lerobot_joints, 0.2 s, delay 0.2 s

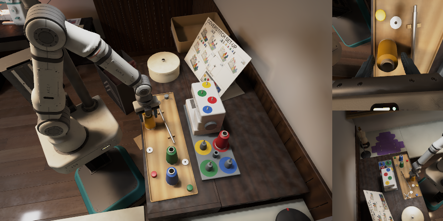R joints -72 18 132 0 30 -93, 179 358 953, 0 0 -100, 27 96 0, 60. Torso joints 537. Base. Camera 721 135 1762, -52 31 -80, 57 82 -5
{"j1.pos": -71.5, "j2.pos": 17.8, "j3.pos": 132.0, "j4.pos": 0.1, "j5.pos": 30.1, "j6.pos": -92.6, "grip.pos": 54, "t1.pos": 537.3, "forward.pos": 0.0, "left.pos": 0.0, "turn_left.pos": 0.0}

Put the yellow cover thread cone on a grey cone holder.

{"j1.pos": -71.5, "j2.pos": 17.8, "j3.pos": 132.0, "j4.pos": 0.1, "j5.pos": 30.1, "j6.pos": -92.6, "grip.pos": 47, "t1.pos": 537.3, "forward.pos": 0.1, "left.pos": 0.0, "turn_left.pos": 0.0}
